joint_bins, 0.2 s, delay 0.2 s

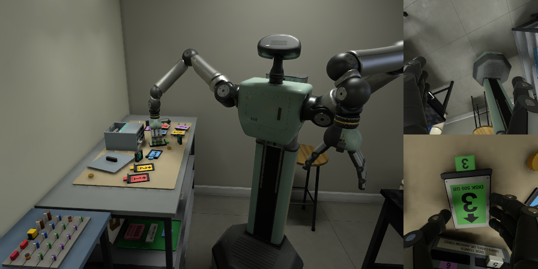R joints 32 126 -83 105 -40 19 30, 138 -689 41, 0 0 -100, 64 77 0, 59, tips 0 -40 145, 23 36 147, 0 36 147, -23 36 147. L joints -24 142 34 100 -79 45 -139, 495 341 330, 0 0 -100, 0 -100 0, 126, tips 0 76 145, 23 -74 147, 0 -74 147, -23 -74 147. Torso joints 691. Base. Camera 1260 381 718, -77 -50 -39, -55 83 2

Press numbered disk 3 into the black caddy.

129 122 122 126 133 125 128 75 128 129 128 128 128 128 128 128 128 128 127 128 128 129 129 128 128 128 129 255 128 128 128 128 128 128 128 128 128 128 128 128 128 128 128 128
